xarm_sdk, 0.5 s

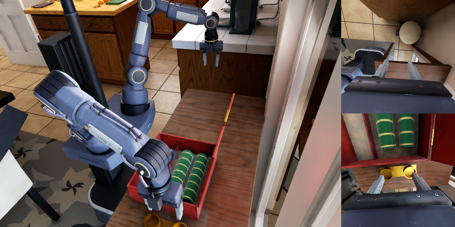R 497 -405 90, 2 1 -100, 100 2 2, 79. L 406 416 133, 0 0 -100, 100 1 0, 53. Base. Camera 706 -702 719, -36 70 -62, 92 39 -9
right.set_servo_cartesian([497.3, -405.4, 89.5, 179.1, -0.3, 91.4])
right.set_gripper_position(611)
left.set_servo_cartesian([406.1, 416.0, 133.2, 179.9, 0.0, 90.8])
left.set_gripper_position(410)
base.move(0.0, 0.0, 0.0)

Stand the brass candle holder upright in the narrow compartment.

right.set_servo_cartesian([499.9, -421.4, 78.9, 180.1, -0.1, 91.5])
left.set_servo_cartesian([406.1, 416.1, 133.1, 179.9, -0.1, 90.8])
